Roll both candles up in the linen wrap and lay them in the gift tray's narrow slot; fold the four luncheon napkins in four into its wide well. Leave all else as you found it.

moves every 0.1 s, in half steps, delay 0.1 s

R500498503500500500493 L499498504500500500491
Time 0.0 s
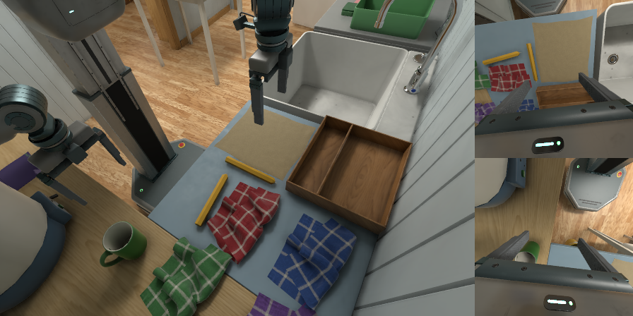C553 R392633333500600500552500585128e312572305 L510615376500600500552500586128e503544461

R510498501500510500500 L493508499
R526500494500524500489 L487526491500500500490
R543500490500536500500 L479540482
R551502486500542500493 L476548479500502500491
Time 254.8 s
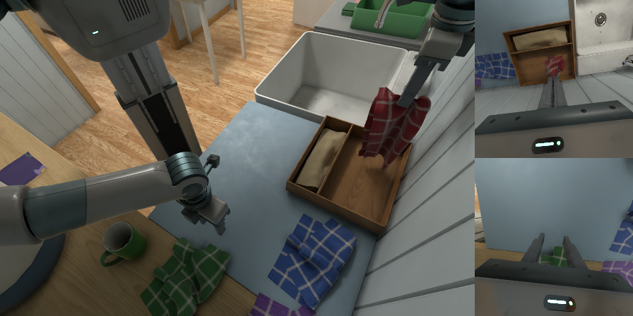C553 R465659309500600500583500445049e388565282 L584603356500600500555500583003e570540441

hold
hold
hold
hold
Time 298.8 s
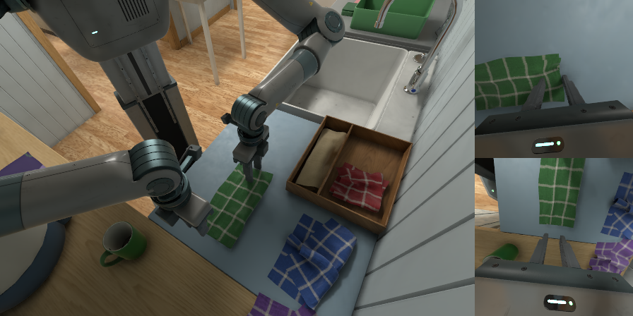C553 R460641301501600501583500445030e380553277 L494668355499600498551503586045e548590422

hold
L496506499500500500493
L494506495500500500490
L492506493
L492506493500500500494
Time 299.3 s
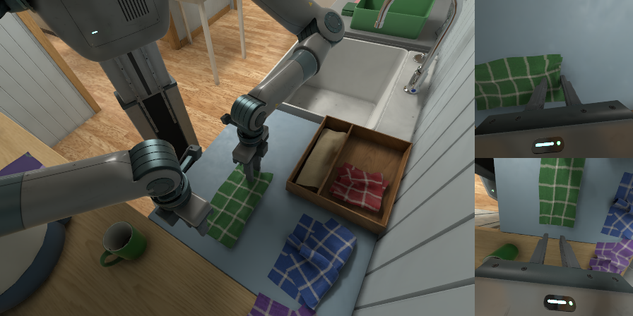C553 R460641301501600501583500445030e380553277 L494668354499600498551503586035e547591421

L492506493
L494506495500500500496
L494506495
L494506495501500498496
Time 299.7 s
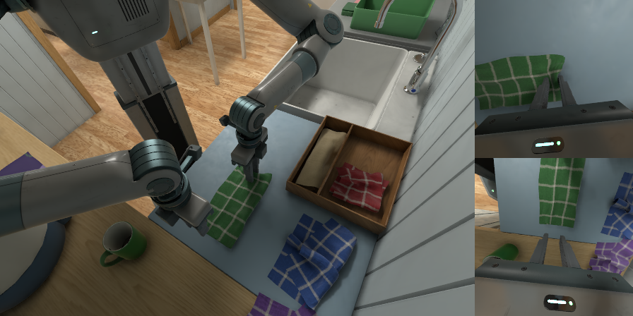C553 R460641301501600501583500445030e380553277 L493668352498600497551503586024e547591420

L494506495
L495506496501500498495
L495506496
L496506499500500500496
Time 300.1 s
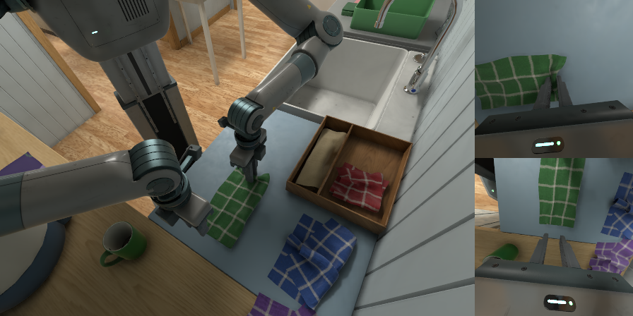C553 R460641301501600501583500445030e380553277 L492668351499600497551503586015e546591418

R499498502 L496506499
L496506499500500500495
hold
hold
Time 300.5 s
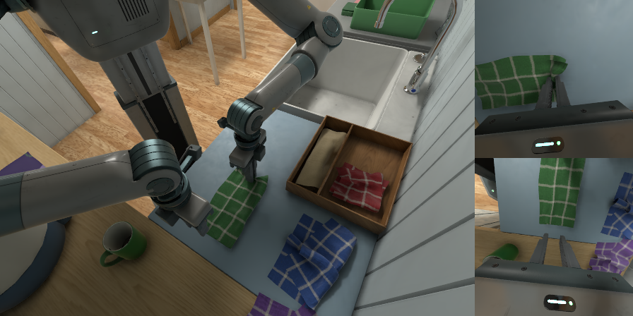C553 R460641301501600501583500445030e380553277 L492668351499600497551503586010e546592418

L497504500
L497502500500500500495e501494493
hold
L499500502
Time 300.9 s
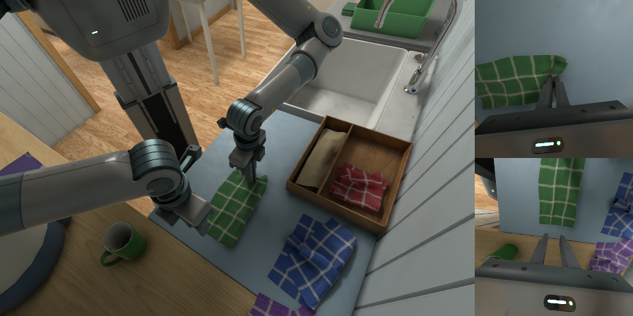C553 R460641301501600501583500445030e380553277 L492668350499600497551503586009e546591417

L499498502
hold
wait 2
L497470500
L498440499
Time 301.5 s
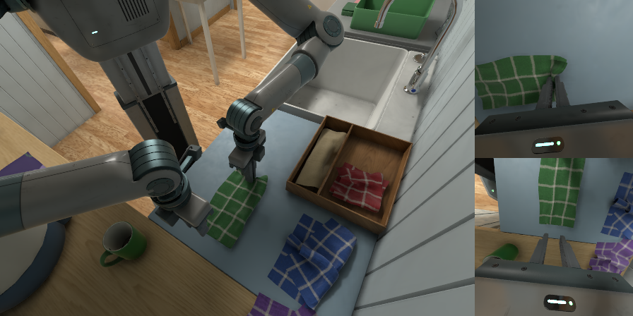C553 R460641301501600501583500445030e380553277 L492668350499600497551503586008e546590417

L498412496
L497404497
L495400496
L494396495e516454466
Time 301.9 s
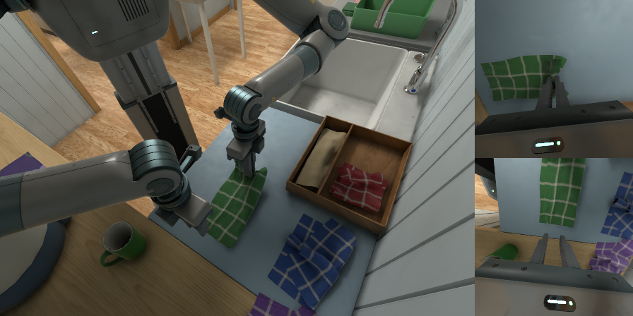C553 R460641301501600501583500445030e380553277 L492656350499600497551503586008e548587415

L497390492503502500500
L498384490503504500500
L499380489504506498500e513434451
L499378486504506498500e522410447
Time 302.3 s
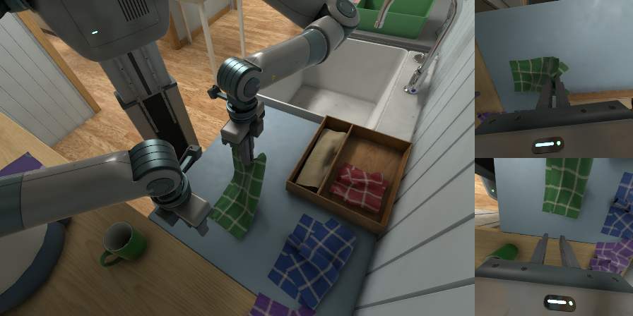C553 R460641301501600501583500445030e380553277 L491635348499600498552502586008e552576408

L502380486504506498500e523392446
L508384488504506498500e527382457
L521392494e528396482
L540396500e529408504
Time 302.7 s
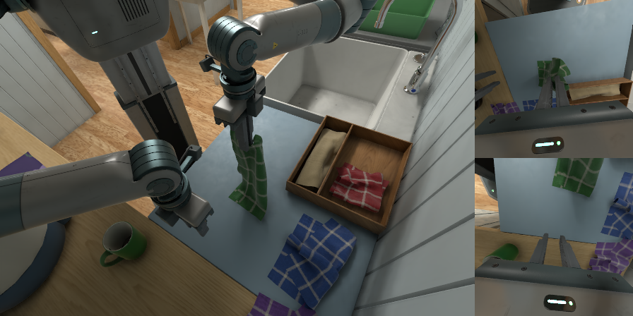C553 R460641301501600501583500445030e380553277 L492615346500600500555500584008e556557400

L564404508
L586410513500500500500e541420557
L601428518e542424573
L606444518e537436577
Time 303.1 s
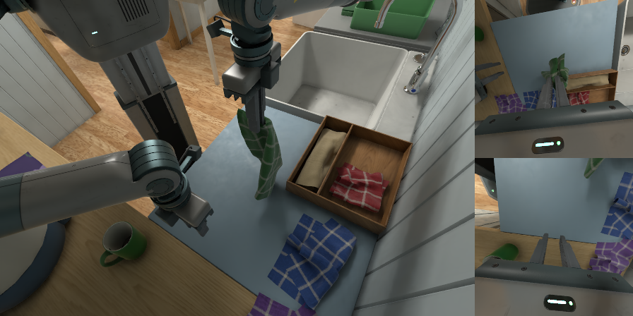C553 R460641301501600501583500445030e380553277 L503599346500600500555500583008e562543408

L606468518e530462576
L603484518
L605496519
L608498519
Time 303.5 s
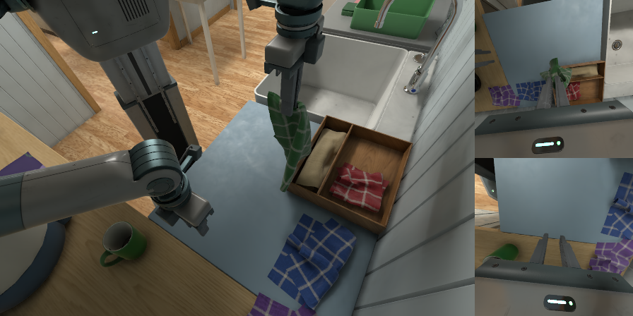C553 R460641301501600501583500445030e380553277 L521594349500600500555500583008e567538422

L612498520
L614498521
L614498521
L612498523
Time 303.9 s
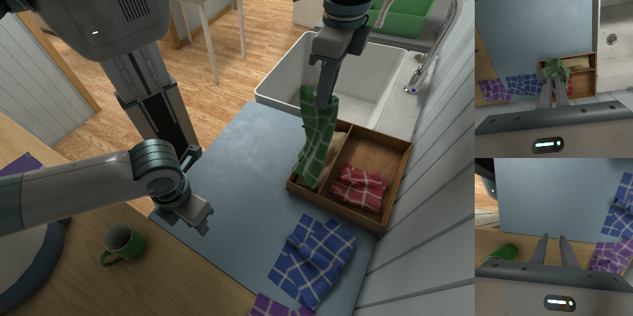C553 R460641301501600501583500445030e380553277 L541594352499600500555500583008e569538433

L611498524
L608498527e505488544
L604498529e503492539
L597498531e502492531
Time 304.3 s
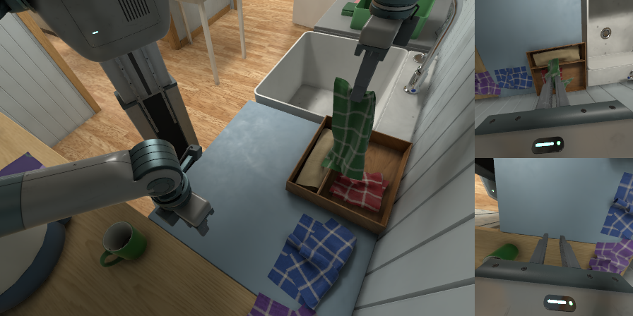C553 R460641301501600501583500445030e380553277 L560594356499600500555500583008e570537441

L593502533
L589510535
L585520536
L581532538
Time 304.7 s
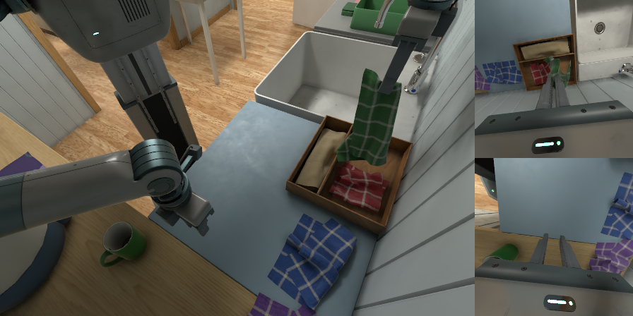C553 R460641301501600501583500445030e380553277 L576596362499600500555500583008e570537447

L577542543
L573546541
L550532530
L525516517
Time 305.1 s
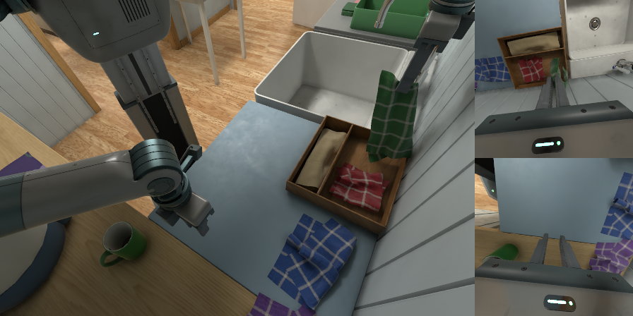C553 R460641301501600501583500445030e380553277 L590603368500600500555500583008e570539452

hold
hold
hold
hold
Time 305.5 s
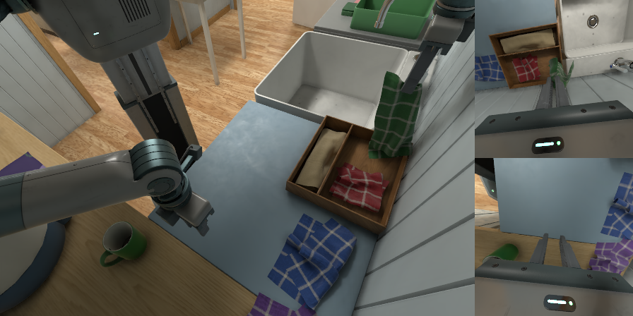C553 R460641301501600501583500445030e380553277 L592604370500600500555500583008e570539452

hold
hold
L494496500
hold
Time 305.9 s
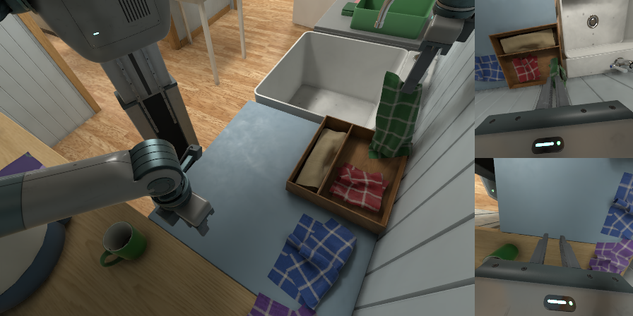C553 R460641301500600501583500445030e380553277 L592604370500600500555500583008e570539452

hold
hold
hold
hold
